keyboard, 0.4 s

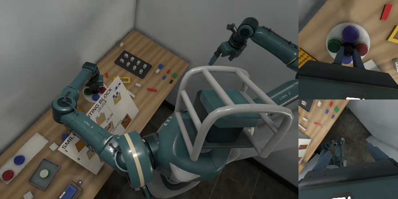R 458 679 564, 0 100 0, 93 0 37, 110. L -174 1023 544, 0 100 0, 99 0 12, 26. Base. Camera 1061, 14 89 43, 99 -15 0

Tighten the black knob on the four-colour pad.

L> r3 z24
